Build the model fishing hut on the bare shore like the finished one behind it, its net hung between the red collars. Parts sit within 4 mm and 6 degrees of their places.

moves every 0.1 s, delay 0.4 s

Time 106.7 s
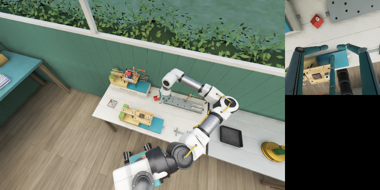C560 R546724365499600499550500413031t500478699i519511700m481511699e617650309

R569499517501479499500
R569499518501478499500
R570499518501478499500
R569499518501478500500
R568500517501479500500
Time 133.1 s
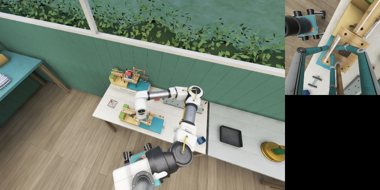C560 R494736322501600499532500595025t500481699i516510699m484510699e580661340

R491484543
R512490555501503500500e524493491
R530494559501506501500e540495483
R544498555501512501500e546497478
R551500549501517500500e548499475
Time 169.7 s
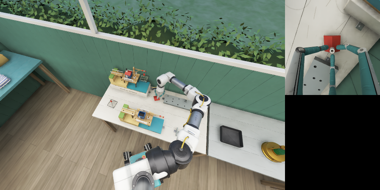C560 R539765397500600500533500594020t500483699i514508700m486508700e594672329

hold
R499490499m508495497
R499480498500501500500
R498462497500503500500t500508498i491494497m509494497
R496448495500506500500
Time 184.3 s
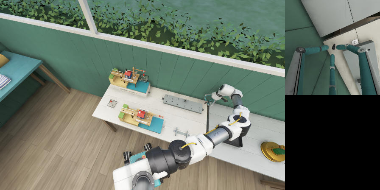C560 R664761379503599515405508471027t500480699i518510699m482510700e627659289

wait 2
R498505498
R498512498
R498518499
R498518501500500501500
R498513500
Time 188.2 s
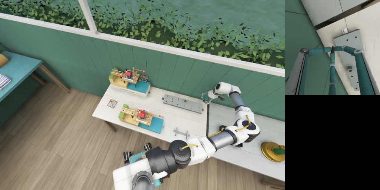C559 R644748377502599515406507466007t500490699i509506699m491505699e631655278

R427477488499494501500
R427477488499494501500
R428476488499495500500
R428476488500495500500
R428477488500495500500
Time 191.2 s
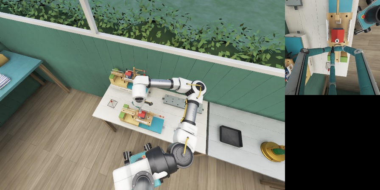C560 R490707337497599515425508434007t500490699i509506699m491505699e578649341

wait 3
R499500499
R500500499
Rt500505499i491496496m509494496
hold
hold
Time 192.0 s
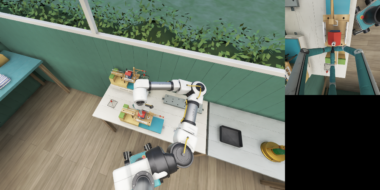C560 R490710336497599515425507434007t500490699i509506699m491505699e578650341

hold
R499500499
R499502500498500500500
R500505500497500500500t500506498i492496497m510496496
R500506500495500500500
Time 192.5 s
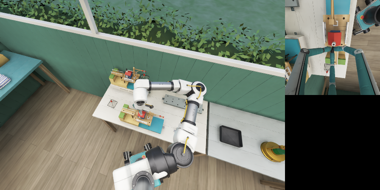C560 R491710336497599515425507434007t500490699i509506699m491504699e579650340

R500507500495500500500
R500507500495500500500
R500507501496500500500
R500506501496500500500
R500506500497500500500
R499507499
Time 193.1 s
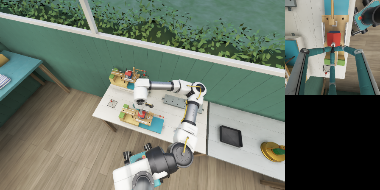C560 R491712336497599510425504434007t500490699i509506699m491505699e580652340

R499507499
R499507499
R499507499i492495497
R499506498
R499504498
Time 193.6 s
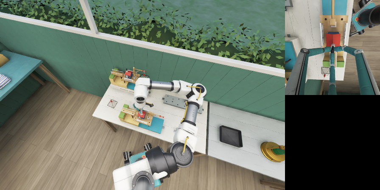C560 R491716336497600505425501434007t500490699i509506699m491505699e580654340

hold
hold
hold
Rt500504499i494497498m506497498
Rt500501500i498499500m502499500
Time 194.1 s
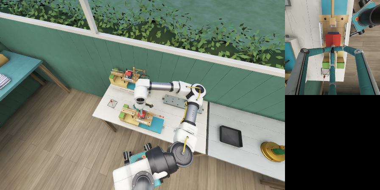C560 R491718336497600505425501434007t500490699i509505699m492505699e580656340

Rt500499500i501500500m499500500
Rt500499500i501501500m499501500
Rt500498500i502501500m499501500
Rt500497500i502501500m498501500
Rt500495500i504502500m496502500
Rm496502500
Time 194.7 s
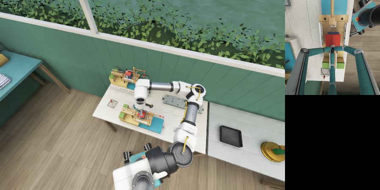C560 R491718336497600505425501434010t500488700i510506699m490506699e580656340

hold
hold
hold
hold
R500491498t500497500i503502500m497502500
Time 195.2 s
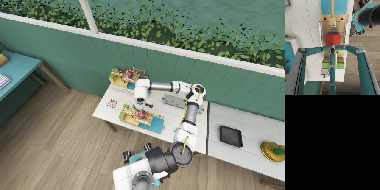C560 R491718336497600505425501434021t500483700i515508700m485508700e580656340

R499483499t500491500i507504500m492505500
R493474502500502500500t500489500i509505500m491506500
R483471508500504500500t500493500
R466475518499508500500
R451483527499511499500m499500500e455488516
R440492533498513499500
R434498536499514500500
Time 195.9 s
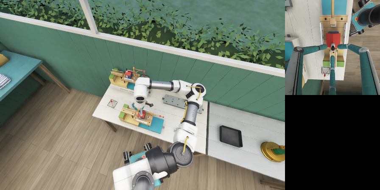C560 R489712337496600505424501435042t500472700i524514700m476514700e578653341

R433503537499515500500
R434505537500515500500
R434506537500515500500
R434507537500515500500
R434510537500515500500
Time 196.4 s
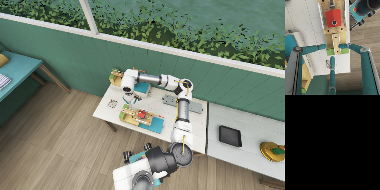C560 R468710350498600503414500449043t500472700i524514700m476514700e556652348

R435514537500515500500
R437519536500515500500
R439525535500515500500
R443533532500514500500
R448542529501512500500
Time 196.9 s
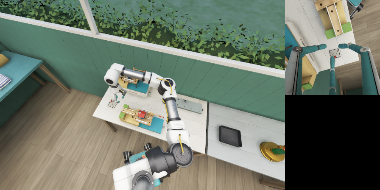C560 R442714365500600501405500468043t500472700i524514700m476514700e529652348

R458552524501509500500
R468557518501507501500
R480552511
R490541505
R496524501
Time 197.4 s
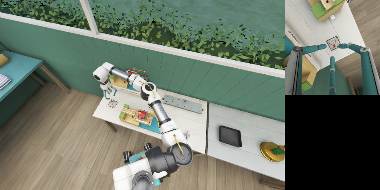C560 R421728379501600499401501485043t500472700i524514700m476514700e501657340

R499512499501501500500
hold
hold
hold
hold
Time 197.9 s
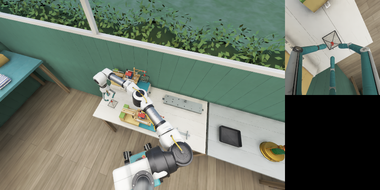C560 R416743382500600499401500489043t500472700i524514700m476514700e493664336

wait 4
R501506499e501508500
R501513499
R501523499
R500528498
R500532497
R500533498
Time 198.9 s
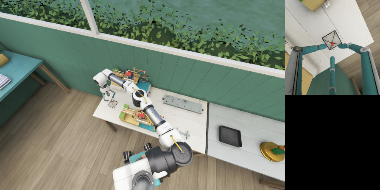C560 R416744382500600500401500490043t500472700i524514700m476514700e493665336

R500530499
R500526499
R500516498
hold
hold
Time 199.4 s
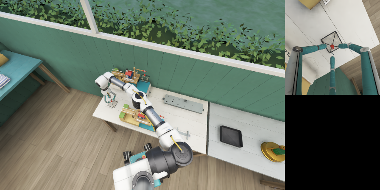C560 R416754381500600499401500490043t500472700i524514700m476514700e491671333

hold
R500499498
hold
Rt500503500i497499500m503498500
Rt500505500i495497500m505497500
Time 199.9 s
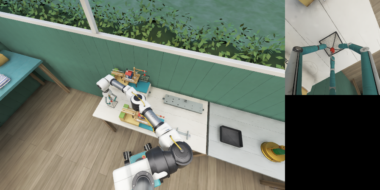C560 R416760381500600500401500490043t500472700i524514700m476514700e490673332

Rt500505500
Rt500505500i496497500m505497500
Rt500505500i495497500m505497500
Rt500505500m505497500
Rt500505500i495498500m505497500
Rt500505500i495498500m505497500
Rt500505500i495497500m505497500
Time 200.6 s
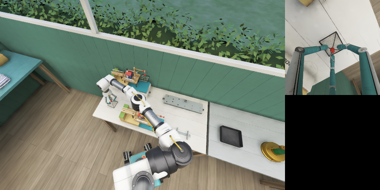C560 R416760381500600500401500490029t500479700i518510700m482510700e490673332

Rt500505500i496497500m505497500
Rt500501499i499499499m502499499
Rt500505498i494496497m506496497
Rt500509496i488493495m511493495
Rt500511496i486492494m514492494
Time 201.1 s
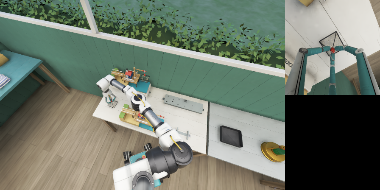C560 R416760381500600500401500490013t500487700i511507700m489506700e490673332

hold
Ri487492495
hold
hold
R500491498
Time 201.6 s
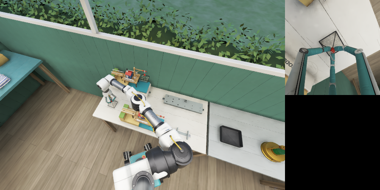C560 R416760381500600500401500490010t500488699i510506699m491506699e490673332

R501481498
R504464498500499501500
R510450497500497500500
R520441496500494500500
R531438494500491500500
R542443492500488500500
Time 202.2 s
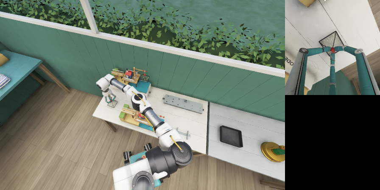C560 R417756381500600500401500489010t500488699i510506699m491506699e492671334

R552449491500485500500
R559458490499482500500
R564465489499481499500
R567473488499480499500
R569478488499479499500
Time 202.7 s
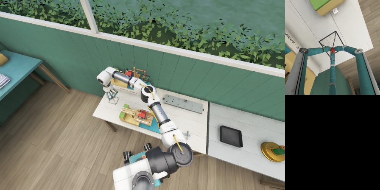C560 R429734380499600501403499477010t500488699i510506699m491506699e512660344

R570483488499479499500
R571487488499478499500
R571490488499478500500
R571492488500478500500
R572493489500478500500
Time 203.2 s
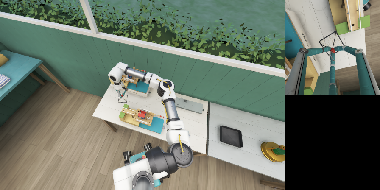C560 R455723376499600500413500451010t500488699i510506699m491506699e540655349

R572493488500479499500
R572493488499479499500
R571493488499478499500
R571494487499478499500
R571494486500478499500m512491495
